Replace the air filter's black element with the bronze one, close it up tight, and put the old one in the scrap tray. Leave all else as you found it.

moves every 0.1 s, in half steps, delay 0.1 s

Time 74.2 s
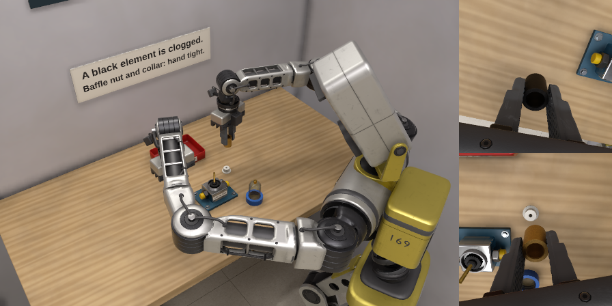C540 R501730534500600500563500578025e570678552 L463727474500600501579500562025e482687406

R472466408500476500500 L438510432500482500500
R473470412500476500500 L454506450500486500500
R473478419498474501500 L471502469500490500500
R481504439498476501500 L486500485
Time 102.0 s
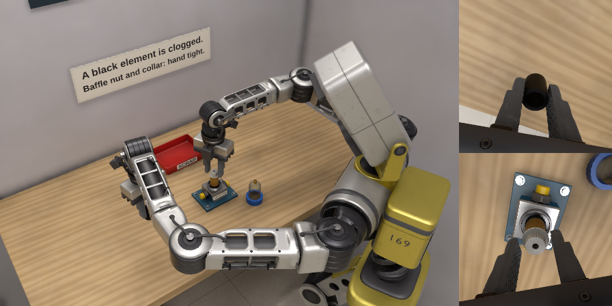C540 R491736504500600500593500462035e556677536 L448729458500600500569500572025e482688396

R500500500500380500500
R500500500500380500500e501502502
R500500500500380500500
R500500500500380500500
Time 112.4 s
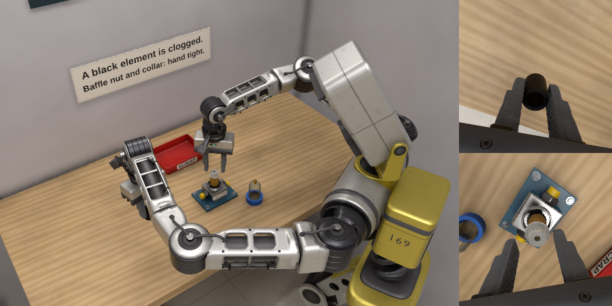C540 R492731504500600500400500505041e557666533 L448729458500600500569500572024e482688396

R569494495500390500500
R586514494500390500507
R591520493499392498500e547502552
R580518492499406498500
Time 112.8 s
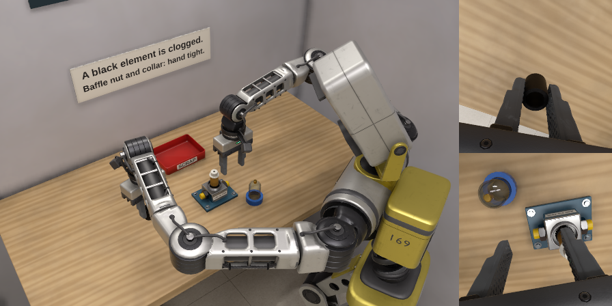C540 R507731503499600500428500431056e565665542 L448729458500600500569500572024e482688396

R556514495500432500500
R530508497500460500500
hold
R502500499500498497503
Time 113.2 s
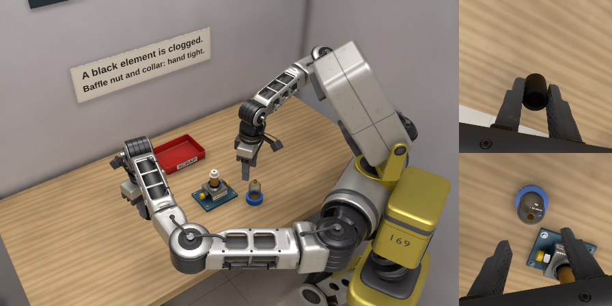C540 R518733502499600500465500406056e571666549 L448729458500600500569500572024e482688396

hold
R500502500500500500500
hold
hold
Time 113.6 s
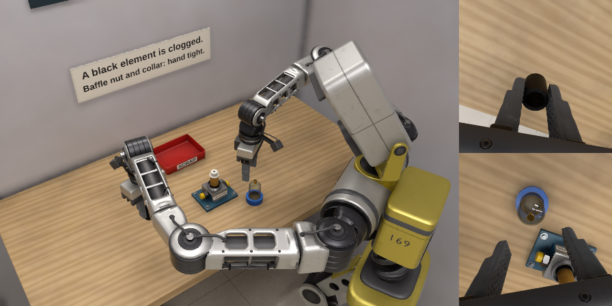C540 R518733502500600500465500406059e571666549 L448729458500600500569500572024e482688396

hold
R508508497500488500500
R515518496500472500500
R521536494500448500500
R522554493500428500500
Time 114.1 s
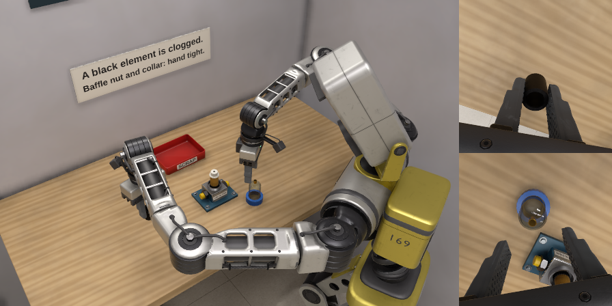C540 R519735501500600500474500403059e571667550 L448729458500600500569500572024e482688396

R514564495500420500500
R504560499500422500493e490534503
R502546499500440500500
R500530500500462500500
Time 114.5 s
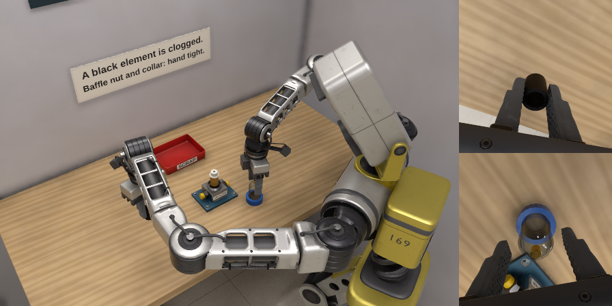C540 R522747500500600500529500404052e570675551 L448729458500600500569500572024e482688396

R500514500500480500500
R500504500500494500481
hold
R500500500
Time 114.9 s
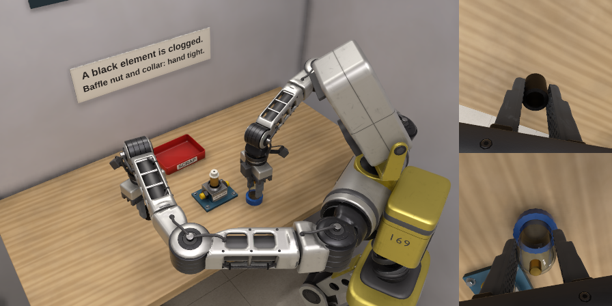C540 R522751500500600500547500412037e569677551 L448729458500600500569500572024e482688396

hold
R500500500500500500494
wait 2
R500488500500482500500
R500470500500458500500
R494442499500428500500
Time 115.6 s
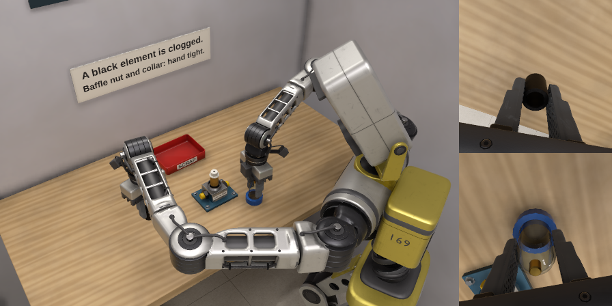C540 R522751500500600500551500414037e570677551 L448729458500600500569500572024e482688396

R488422501500404500500
R475410504500392500500
R459410506500388500500
R442414507500388500500e479478473
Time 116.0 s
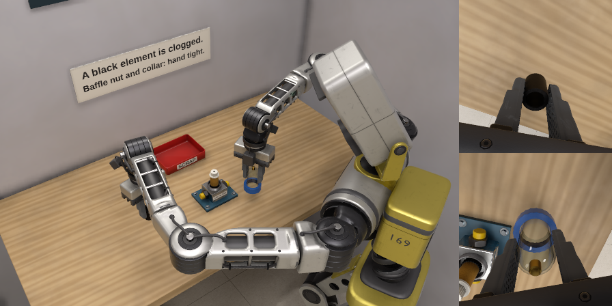C540 R519735501500600500593500462037e571672551 L448729458500600500569500572024e482688396

R432424507500388500500e469480463
R428430508500390500500
R426438509501390502500
R432458510501390502500
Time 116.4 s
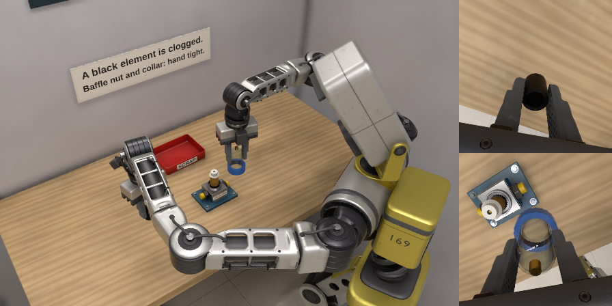C540 R506718502500600500590500543037e564668544 L448729458500600500569500572024e482688396

R440480508501388502500
R456514506500388500500
R471542505500394500500
R484548502501416502500
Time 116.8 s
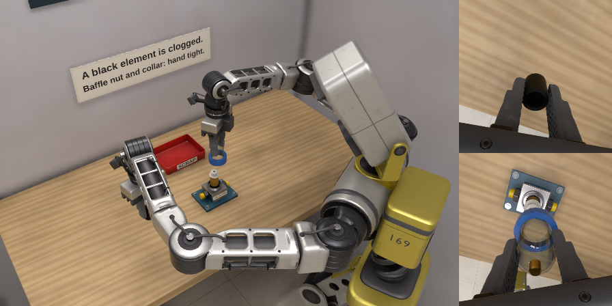C540 R493714504500600500530500595037e557671535 L448729458500600500569500572024e482688396

R494536499501442502500
R500520500500470500500
hold
hold
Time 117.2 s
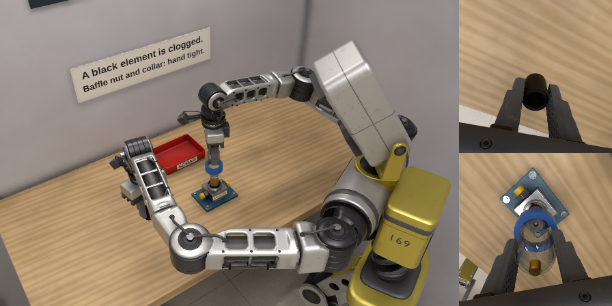C540 R491722504500600500485500599037e555676535 L448729458500600500569500572024e482688396

hold
R502512499
R502526499
R500540500
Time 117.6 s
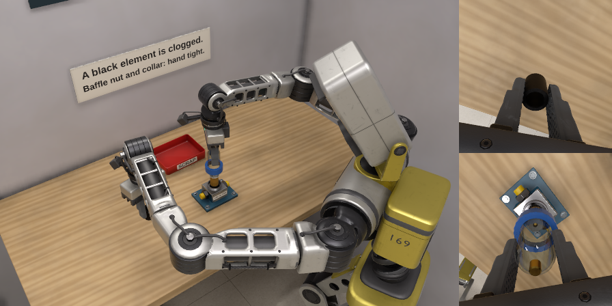C540 R491723504500600500484500599037e555676536 L448729458500600500569500572024e482688396

R500548500498500501500
R500550500
R500546500
R500534500
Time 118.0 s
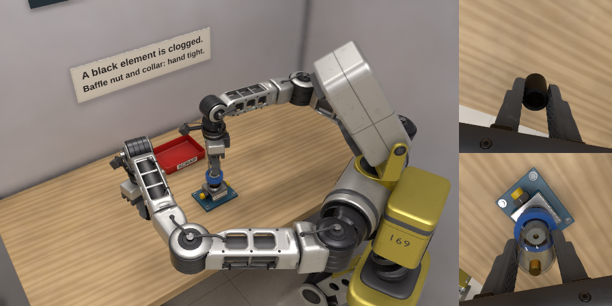C540 R491732504500600500484500599037e555681537 L448729458500600500569500572024e482688396

R500522500
R500514500
R500512500
hold
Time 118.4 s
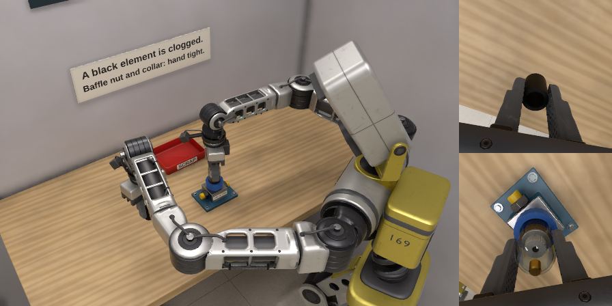C540 R491738504500600500484500599037e555684538 L448729458500600500569500572024e482688396

R500502500
hold
hold
R502502499500500500529
hold
